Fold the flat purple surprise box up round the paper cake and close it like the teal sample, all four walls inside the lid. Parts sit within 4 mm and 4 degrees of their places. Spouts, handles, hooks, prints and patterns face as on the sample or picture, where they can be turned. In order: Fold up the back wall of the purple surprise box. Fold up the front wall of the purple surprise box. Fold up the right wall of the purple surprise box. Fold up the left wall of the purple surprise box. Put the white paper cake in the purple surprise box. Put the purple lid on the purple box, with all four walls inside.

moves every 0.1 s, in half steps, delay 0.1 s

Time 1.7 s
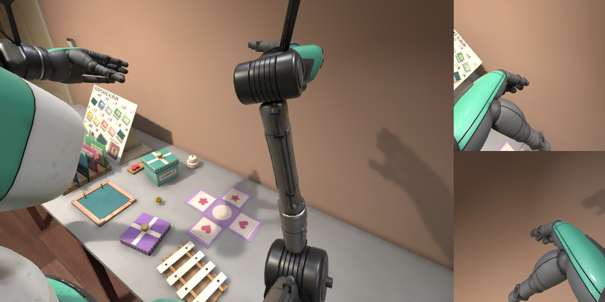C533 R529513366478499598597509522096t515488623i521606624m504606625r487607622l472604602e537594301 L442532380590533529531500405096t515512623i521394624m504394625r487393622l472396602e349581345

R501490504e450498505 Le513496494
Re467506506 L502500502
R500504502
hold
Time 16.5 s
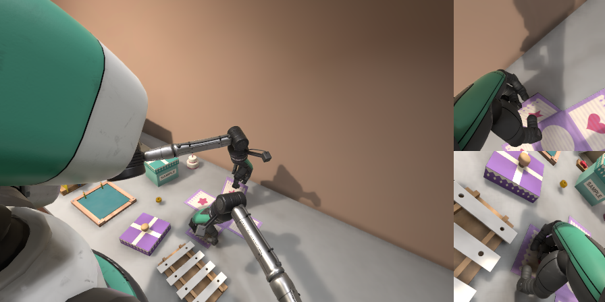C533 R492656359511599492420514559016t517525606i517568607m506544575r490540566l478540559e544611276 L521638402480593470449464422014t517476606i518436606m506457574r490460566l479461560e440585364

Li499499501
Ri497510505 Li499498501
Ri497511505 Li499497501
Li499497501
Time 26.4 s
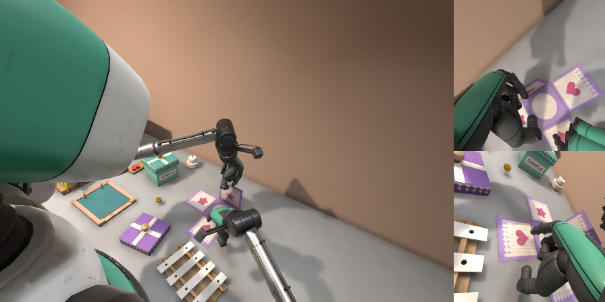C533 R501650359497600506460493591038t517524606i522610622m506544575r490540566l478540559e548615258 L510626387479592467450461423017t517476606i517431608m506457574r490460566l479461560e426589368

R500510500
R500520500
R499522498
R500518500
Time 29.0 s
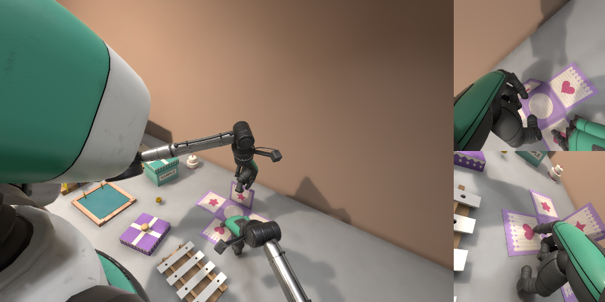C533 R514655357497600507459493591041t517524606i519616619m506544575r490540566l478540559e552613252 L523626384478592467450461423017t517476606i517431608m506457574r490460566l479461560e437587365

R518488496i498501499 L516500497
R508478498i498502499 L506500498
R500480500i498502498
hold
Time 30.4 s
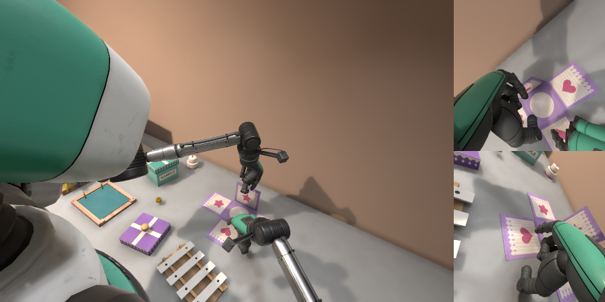C533 R518652356497600506460493591041t517524606i515617618m506544575r490540566l478540559e554611251 L526626383479592467450461423017t517476606i517431608m506457574r490460566l479461560e441585363

R500490500t499498500i500476507 L495494497502500499500
R503480501500502500500t500498500i500470502 L488490489505500496500
R521478512495506497500i500473499 L469506470510500492500
R542486524489512497500i500484488 L448530452516498491500e424540512
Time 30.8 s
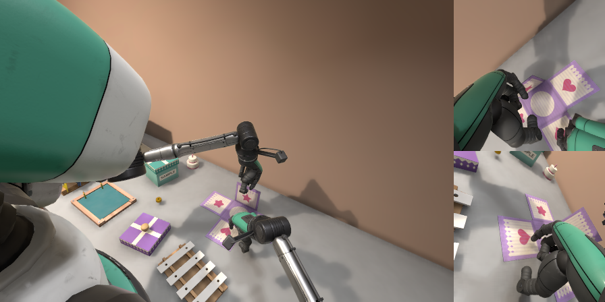C533 R518650356497600506460494592030t517523606i515591623m506544575r490540566l478540559e555610251 L525625382481593470449464422017t517476606i517431608m506457574r490460566l479461560e440586364

R566498539484518495500i501488486 L434550440519498487500
R578506546479520494500t499495500i501489489 L432558434521498487500
R581502547479520494500i502490495 L444566426524498484500
R574494541481520494500t499500500i500500501m500500499 L462570424528498482500
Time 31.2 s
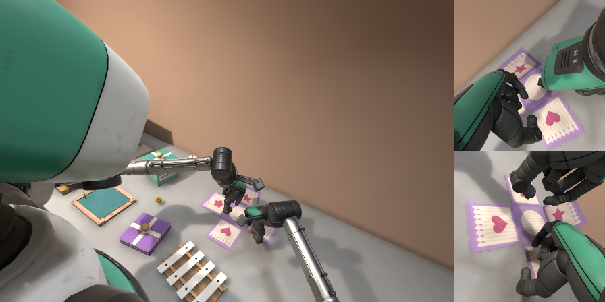C533 R532650364501600493472507596024t517520606i516575608m506544575r490540566l478540559e555608260 L512635370489598484448481417017t517476606i517431608m506457574r490460566l479461560e422596365

R556498530487514494500t501513497i501492496m500500497r500500498l500500498 L486572427530500482500
R533508518492510496500t501504500i501497499m501500500r501500500l500499500 L505570433530500482500
R515516508i501497499m500500501r500500501 L514560447522500484500
R505518503t500499500i500498500m500500501r500500501l501500501 L512548467515500489500e506522481
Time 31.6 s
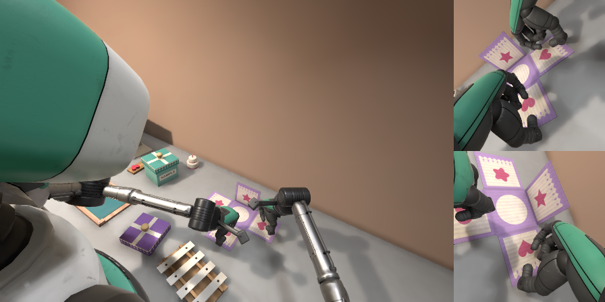C533 R542650369502599484482516597015t517526605i517569606m506544573r490540565l478539559e554605269 L510650357503600505448505415017t517476606i517431608m506457574r490460566l479461560e414605359

R500528500t501509497i502489496m500500497r500501498l501501498 L506536485e505510490
R497538499t500499500i500499500m500500501r500501500l501500500 L501528496e502506493
R499530498t500498502i499503502m500500501r500500501l500500501 L498516501500500500500e499504496
Rr500500501
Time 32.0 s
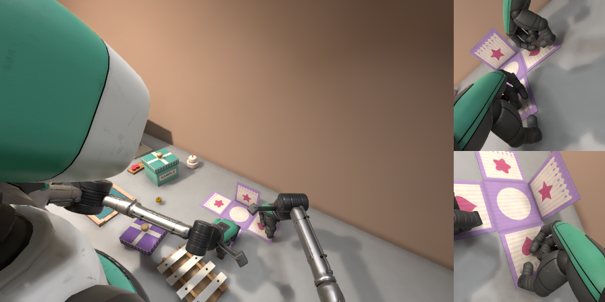C533 R542657369502599484482516597011t517528605i518564605m506543573r490541565l479539558e553606269 L512657354506599509448511415017t517476606i517431608m506457574r490460566l479461560e415609356

Rt500498501i499506503
Ri499506503
Ri499507503
Ri498508503
hold
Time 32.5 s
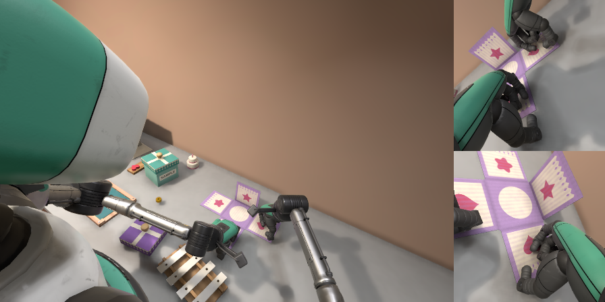C533 R542656369502599485482515597015t517525606i518566606m506544574r490541566l479539560e553606269 L511657354506599509448511415016t517475606i517431608m506457574r490460566l479461560e414609356

R500506500i498508504
Lt500501502
L499502504t501502502
R500516500i498507504 L499502511
R500526500 L501502521
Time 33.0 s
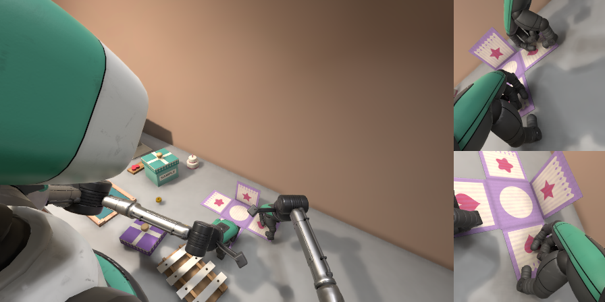C533 R542656369502599486482515597017t517525606i517569607m506544574r490541566l479539560e553606269 L511657354506599509448511415016t517475606i517431608m506457574r490460566l479461560e414609356

R501528497i498508504 L503504522t500501501
Ri498509505 L506504519
R501526496i498510506 L506498513
Ri498511506 L504488511t499500500
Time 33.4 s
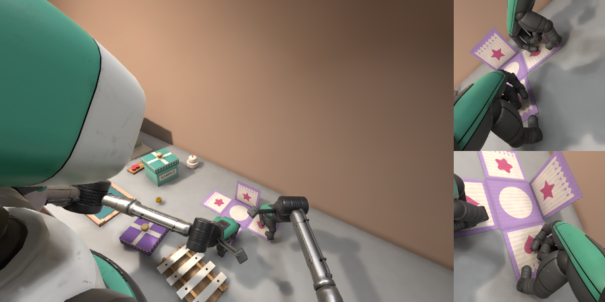C533 R542657370502599487482513597016t517525606i518567605m506544574r490541566l479539560e553607269 L512657356506599509448511415018t518477607i517431608m506457574r490460566l479461560e414608357

L503474510503500495500
Ri497513507 L504460511507502489500t499499499
Ri497513507 L508450516511502484500t499498499
Ri497514507 L512442523515502480500e486482515
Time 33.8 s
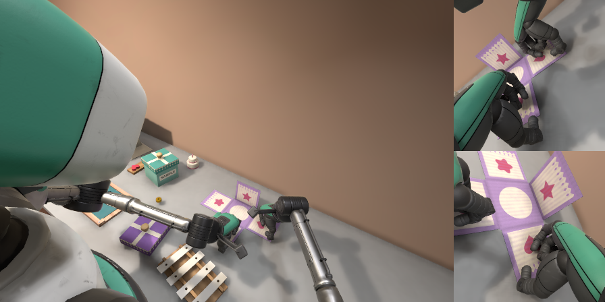C533 R542657370502599488482513597016t517525606i518567605m506544574r490541566l479539560e553607269 L512652357509599511448515416019t517478608i517431608m506457574r490460566l479461560e413607358

Ri497514507 L520438536517502475500t499497499e487480517
Ri497515507 L526440546520504472500t500497498e486482515
L531448557522504472500e485486513
L539458567522506472500t501497499e489488510
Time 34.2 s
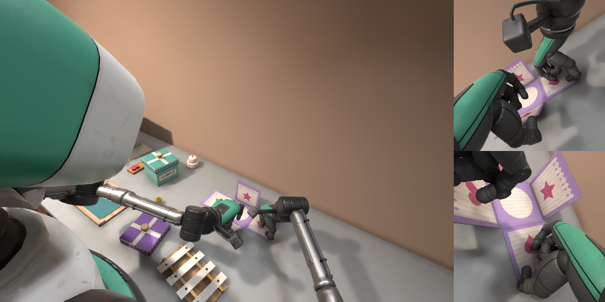C533 R542656370502599488482512598016t517525606i517568606m506544574r490541566l479539560e553607269 L516639363526594523450533420018t516477606i517431608m506457574r490460566l479461560e410604360

L543474574524506471500e494492506
Ri497515507 L546492575525504473500t500499501e502500499
R501522497 L543514568523504480500t500501502e513508494
R501518497 L537532555518502486500e518512490
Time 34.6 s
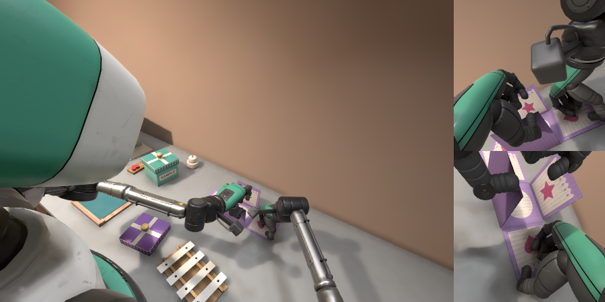C533 R542656370502599488482512598016t517525606i517568607m506544574r490541566l479539560e553607268 L525633377544582537456555429014t517473605i517431608m506457574r490460566l479461560e409602362

R501516497 L526552540512500492500t500502502e518516486
L516566524t500502501e518520484
L508566512e511520484
L504554505e508516485
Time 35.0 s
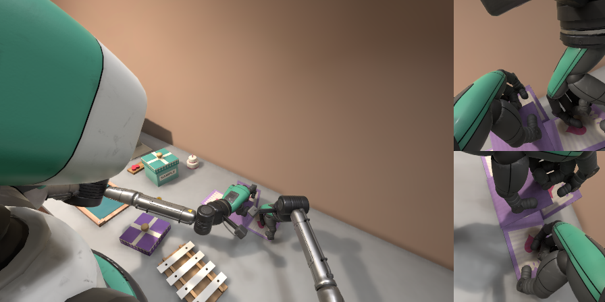C533 R542656369502599487481513597017t517525606i517569608m506544574r490541566l479539560e553607269 L530642385549575544460564435016t517475607i517431608m506457574r490460566l479461560e413605359

L501538502e505510490
R500520500 L500530500t500504502
L498524501t500504502i500498499
Ri498513504 Lt501494499i501510496m500500498r500500498l500500498
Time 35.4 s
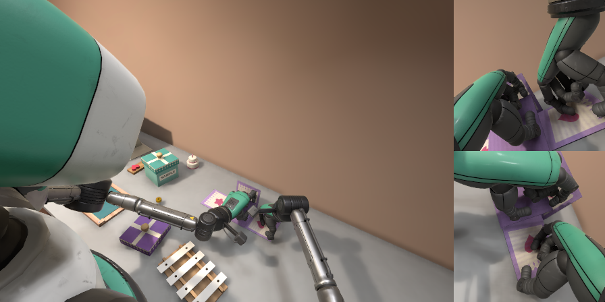C533 R542656369502599487482513597017t517525606i517570609m506544574r490541566l479539560e553607269 L531648386550575543460564435014t517470604i516424611m506457574r490460566l479461560e415607357

Lt502486495i503520491m500500497r500500497
Lt503482492i505527487l501500497
Lm500500497r500500497
L504508505503500497500t499516505i500497500m500500502r500500502l500500502
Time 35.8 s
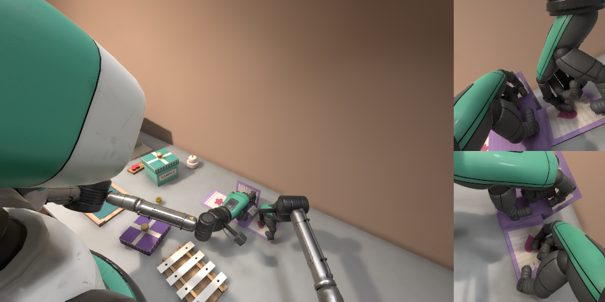C533 R542656369502599487482513597018t517525606i517570608m506544574r490541566l479539560e553607269 L530649385549576542459563434001t518461601i517433607m506457571r490460564l479461558e414608357

Lt497525509r500500502l500500502
Lt497528509m500500502
Ri498512504 L501494504t498519504m500500502r500500501l500500501
L499484504498500501500t499513501
